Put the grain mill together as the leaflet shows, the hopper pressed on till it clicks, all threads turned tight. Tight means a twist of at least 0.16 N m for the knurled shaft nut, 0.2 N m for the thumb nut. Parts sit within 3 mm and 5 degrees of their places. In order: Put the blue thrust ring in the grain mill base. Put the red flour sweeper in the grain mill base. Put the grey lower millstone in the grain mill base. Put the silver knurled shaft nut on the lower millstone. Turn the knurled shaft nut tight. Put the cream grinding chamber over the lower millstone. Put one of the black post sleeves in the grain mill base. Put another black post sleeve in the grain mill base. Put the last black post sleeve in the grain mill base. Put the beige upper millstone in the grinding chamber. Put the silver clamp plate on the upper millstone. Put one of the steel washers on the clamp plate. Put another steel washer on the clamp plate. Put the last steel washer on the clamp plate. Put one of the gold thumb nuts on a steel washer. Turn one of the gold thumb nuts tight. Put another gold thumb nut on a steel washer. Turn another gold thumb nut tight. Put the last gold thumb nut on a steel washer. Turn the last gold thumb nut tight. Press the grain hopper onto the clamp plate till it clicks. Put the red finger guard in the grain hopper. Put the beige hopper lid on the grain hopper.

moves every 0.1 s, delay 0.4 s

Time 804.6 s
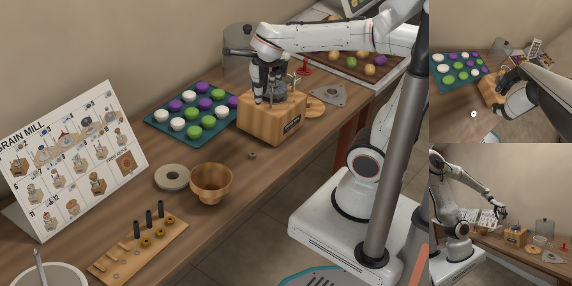C539 R536761626500600501520499598034t521539677i533594678m509594678r486557594l470556585e624672547

R498538494
R500543497
R501544500499500500500
R501542500
R501540500
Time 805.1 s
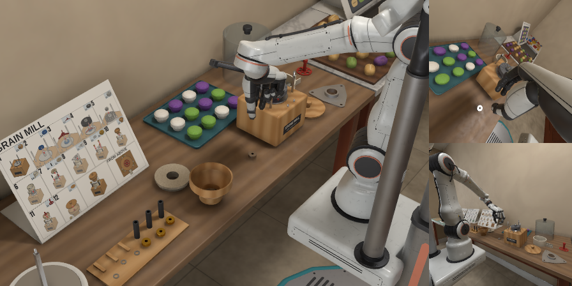C539 R534772622500600500537500593034t521539677i533594678m509594678r486557594l470556585e616670552

R501537500
R501529500
R501521500
R501510500
hold
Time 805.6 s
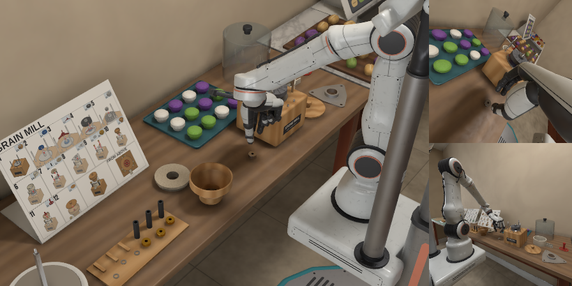C539 R533795621501600499536500593034t521539677i533594678m509594678r486557594l470556585e604670557

hold
hold
R501500500
hold
R501501501
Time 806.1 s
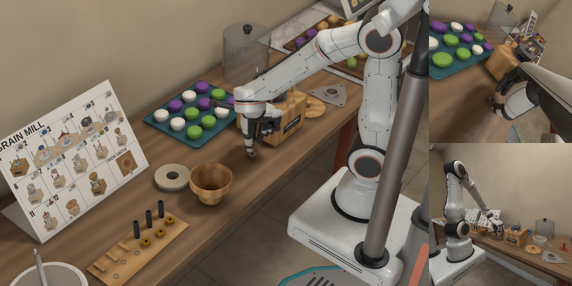C539 R534803621500600500536500593034t521539677i533594678m509594678r486557594l470556585e598670560

hold
hold
R501499500
hold
hold
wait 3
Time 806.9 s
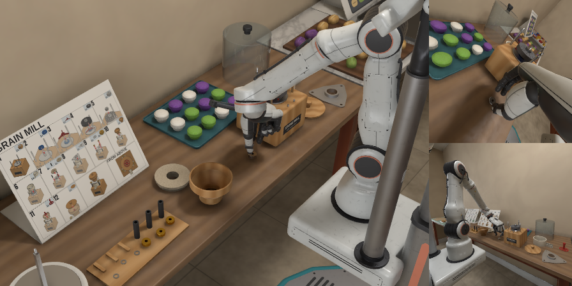C539 R534803622500600500536500593034t521539677i533594678m509594678r486557594l470556585e598670560

R500508500
R500516500
R500518501
R501516501
R501514500
R501512500
R500507500
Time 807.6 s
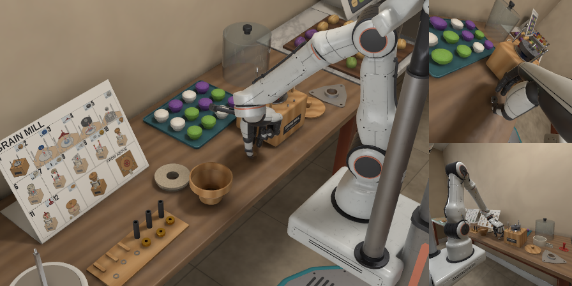C539 R534808622500600499536500593034t521539677i533594678m509594678r486557594l470556585e595671561

R501502500
hold
Rt500507499i500496500m500496500
hold
Ri500496500m500496500
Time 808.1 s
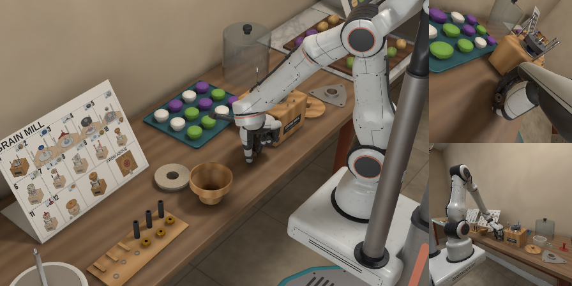C539 R534814622500600499536500593034t521539677i533594678m509594678r486557594l470556585e589672563

Rt500503500i500496500m500496500
Ri500496500m500496500
Rt500498500i500496500m500496500
Rt500502500i500499500m500499500r500500499
Rt501510498i499497499m500497499r500500497l500500498
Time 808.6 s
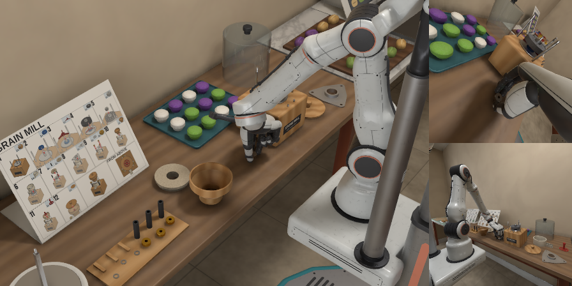C539 R534814622500600500536500593023t521545676i533590678m509589678r486557594l470556585e589672563

Rt502518495i499495498m499495497r500500496l501500496
Rt502518494i499493497m499493496r500500496l501501496
R500498500t502518494i499490497m500491496r500500496l501501496
R500494500t501516495m500491497r500500496l501501496
R501490500r500500496
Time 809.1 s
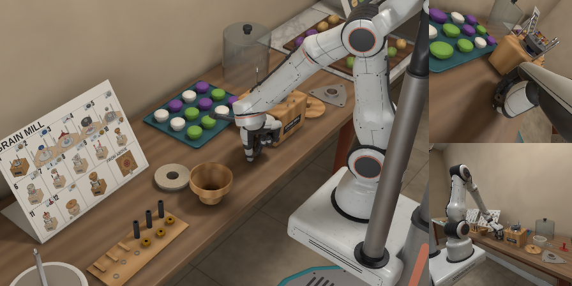C539 R534814622500600500536500593018t521547676i533587678m509586678r486557591l470556582e589672563

R501487500r499501496l500501497
R501485500r499501496l500501497
R500483500500501500500
R500486501t502516495r500501497l500501497
hold
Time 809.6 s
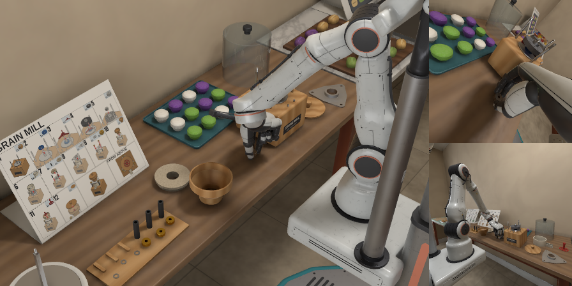C539 R534810622500600500536500593017t521548676i534587678m509586678r486557585l470557577e592671562

R501499500r500502498l500501498
hold
hold
R501486500r499502499
R501470500
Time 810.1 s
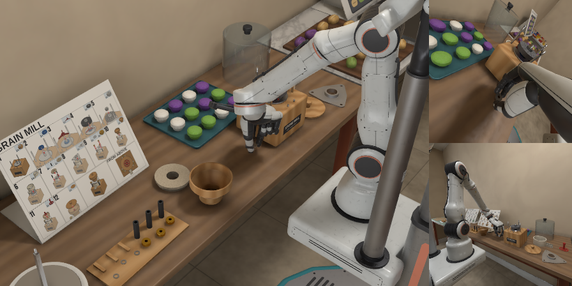C539 R534805622500600500537500593017t521548676i534587678m509586678r486559580l469559572e596671560

R500456500
R500449501
R500446501
R501445502
R501448507
R500452512500498500500
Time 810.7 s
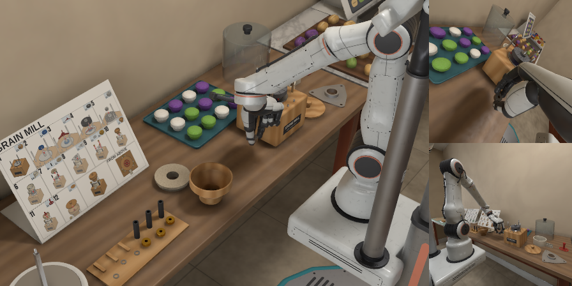C539 R534791622500600500537500593017t521548676i534587678m509586678r485561580l469559572e608670556

R500462516500492500500
R500472518500485499500
R500478519501482500500
R501480521501481500500
R501483523501481501500
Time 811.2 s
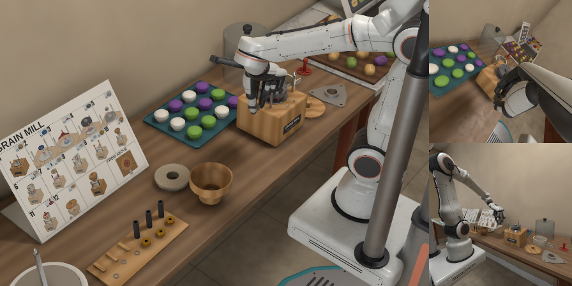C539 R534766624499600500536500593017t521548676i534587678m509586678r485561580l469559572e617671552

R501485525501481501500
R501486527501481501500
R501486527501481501500
R502488525501482501500
R504490523502481501500
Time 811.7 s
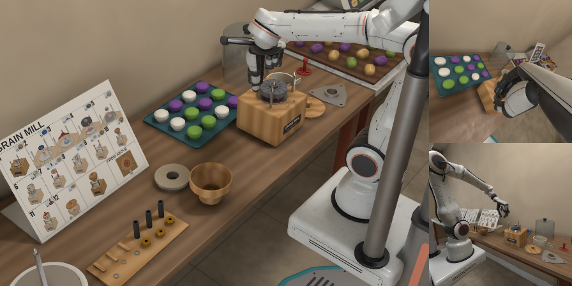C539 R534754635500600499504501600017t521548676i534587678m509586678r485561580l469559572e622672546

R506493520502481501500
R509495518501482502500t503516495i498490497
R511497515501482501500
R512499513501481501500
R513501511501481501500
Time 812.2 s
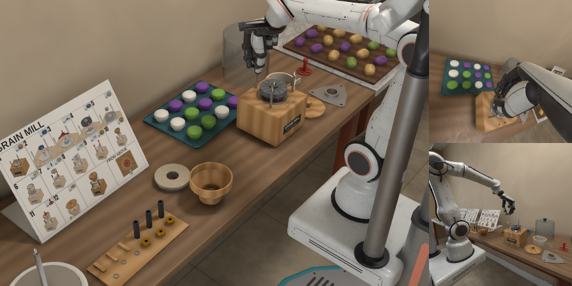C539 R534748648501600499468502595017t521548676i534587678m509586678r485561580l469559572e618672543

R514502509500482501500
R514503508500482501500
R514504507500482500500
R513505506500481500500
R512506505500481500500
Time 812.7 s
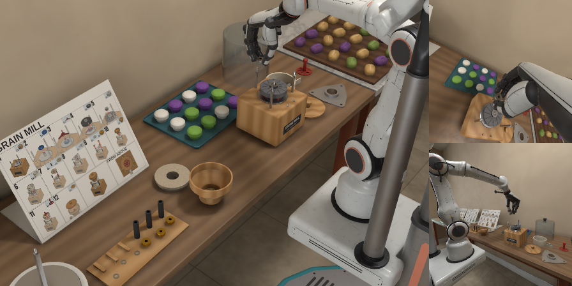C539 R540747657500600500434501575017t522548676i534587678m509586678r485561580l469559572e612671544

R510506505500481500500
R509507504499483500500
R510513504499489500500
R510519504499495500500
R508523503
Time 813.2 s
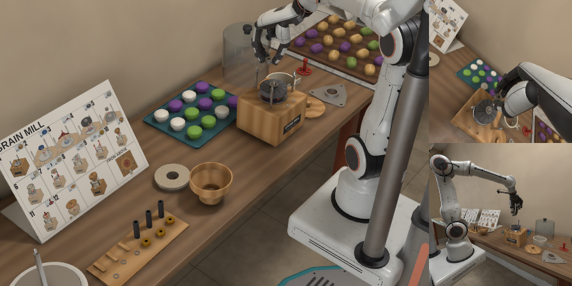C539 R547750660500600500412500547017t522548676i534587678m509586678r485561580l469559572e608670552

R505523502500500499500
R502514500
hold
hold
hold
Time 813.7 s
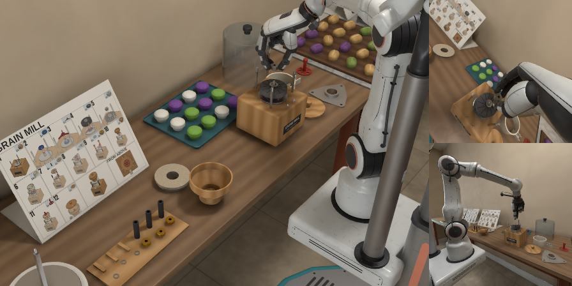C539 R551759662500600499406500534017t522548676i534587678m509586678r485561580l469559572e606670559

hold
hold
hold
R500499499
hold
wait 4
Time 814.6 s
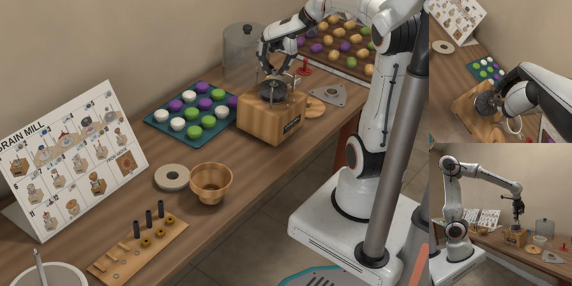C539 R552761662500600499406501534017t522548676i534587678m509586678r485561580l469559572e606670559

hold
R500508500
R500516500
R500517499
R500512499
R500508499
R501505500
R501502500
hold
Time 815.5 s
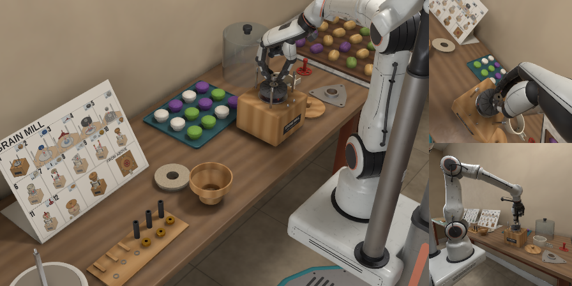C539 R552767662501600499406501534017t522548676i534587678m509586678r485561580l469559572e605670560

hold
R500501500500508500500t502519494i497488496m500491496
R500501500500517500500m500490496
R500500499501523500500t502520494
R500500499501526500500i498488496
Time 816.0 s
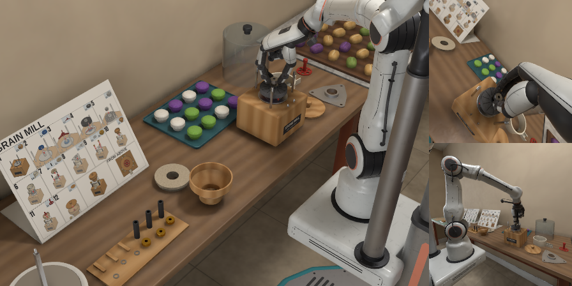C539 R552769662500600499406500534017t522548676i534587678m509585677r485561580l469559572e605670561

R500500499501525500500
R500501499501522500500
R500501499501520499500
R500500499500518499500
R500501499500517499500
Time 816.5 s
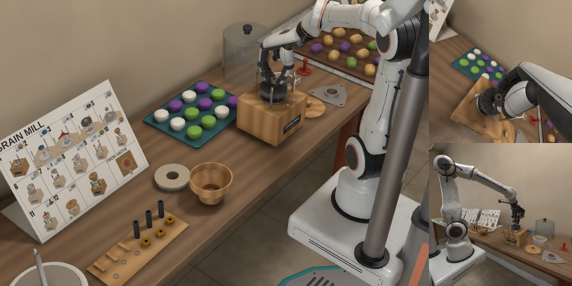C539 R551769662500600499427500569017t521548676i533586678m509585677r485561580l469559572e608670551

R500501499500516500500
R500501499500516500500
R500501499500517499500
R500501499500518499500
R500501499500519499500
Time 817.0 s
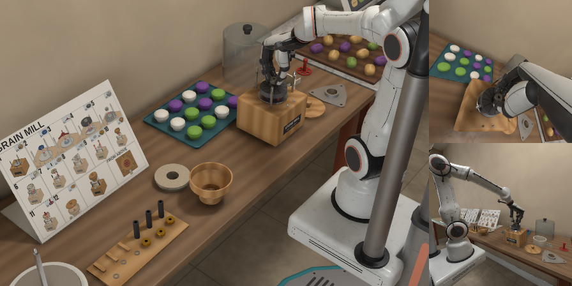C539 R551769662499600499455500589017t521548676i533586677m509585677r485561580l469559572e611671546

R500501499500522499500
R500501499499526499500
R500501499499532499500
R499501499499537499500
R499501499499543498500
